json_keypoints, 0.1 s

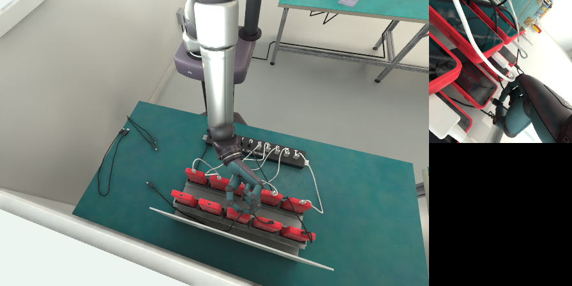R 603 274 214, 100 1 -4, -2 98 -20, 3, tips 17 33 107, 18 56 109, 7 45 62, -10 44 56, -22 41 51. Base. Camera 678 256 754, -42 -18 -89, -28 96 -6
{"arm": {"points": [483.3, 272.7, 218.6, 603.4, 263.0, 216.1, 603.0, 285.1, 211.5], "thumb": [17.1, 33.2, 107.2], "index": [18.4, 56.1, 108.7], "middle": [6.6, 45.5, 62.2], "ring": [-9.8, 43.5, 55.7], "little": [-21.8, 41.5, 50.9]}, "base": [0.0, 0.0, 0.000]}

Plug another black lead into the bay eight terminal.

{"arm": {"points": [483.2, 272.1, 216.5, 603.2, 263.7, 213.8, 602.9, 283.3, 209.8], "thumb": [17.7, 39.2, 104.2], "index": [19.5, 49.3, 105.1], "middle": [6.7, 45.5, 62.1], "ring": [-9.9, 43.7, 55.3], "little": [-21.4, 41.5, 50.9]}, "base": [0.0, 0.1, 0.000]}
